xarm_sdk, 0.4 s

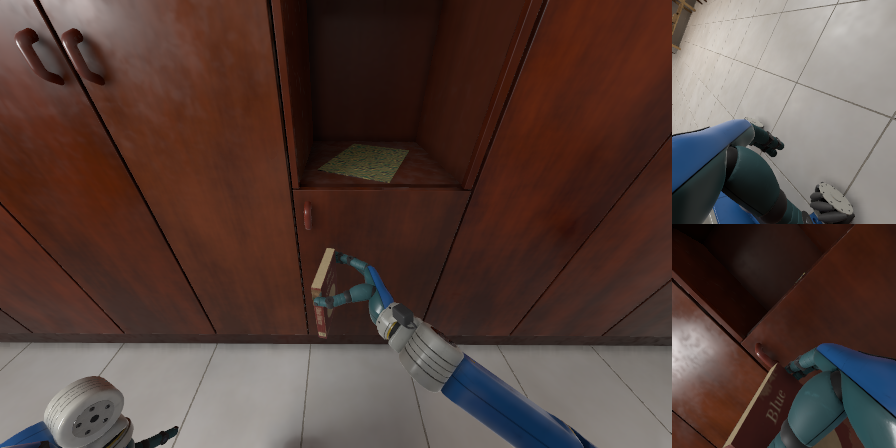R 467 17 646, 28 96 -4, 96 -28 0, 96, tips 15 -19 118, 21 105 124, 3 104 126. L 224 347 362, 29 -30 -91, 93 -14 34, 96, tips 15 12 123, 21 -106 124, 4 -106 125. Base. Head 0 34. Camera 140 4 999, 82 0 -57, 0 -100 0
right.set_servo_cartesian([466.5, 17.0, 645.6, -176.7, -87.8, 70.4])
right.set_gripper_position(850)
right.move_thumb(14.9, -19.3, 118.5)
right.move_index(21.0, 105.2, 124.4)
right.move_middle(3.4, 104.3, 125.6)
left.set_servo_cartesian([223.9, 347.0, 361.7, 159.4, 13.8, 76.4])
left.set_gripper_position(850)
left.move_thumb(15.2, 12.0, 123.1)
left.move_index(21.2, -105.6, 124.2)
left.move_middle(4.1, -106.2, 125.3)
base.move(0.0, 0.0, 0.0)
head.move(0.1, 34.4)

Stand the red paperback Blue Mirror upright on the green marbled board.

right.set_servo_cartesian([466.1, 16.0, 646.3, -177.1, -87.9, 70.8])
right.set_gripper_position(832)
right.move_thumb(15.5, -12.0, 120.4)
right.move_index(21.2, 92.1, 127.8)
right.move_middle(4.5, 99.1, 126.9)
left.set_servo_cartesian([223.8, 346.6, 362.3, 159.4, 13.6, 76.4])
base.move(-0.2, -0.4, 0.0)
